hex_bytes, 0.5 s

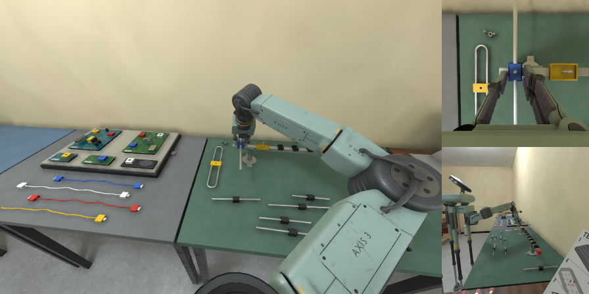R 89 382 534, 4 92 38, 99 0 -11, 31. Base. Camera 499, 0 61 79, 100 0 0

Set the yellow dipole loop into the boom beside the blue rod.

7495AB696800800800684800800800
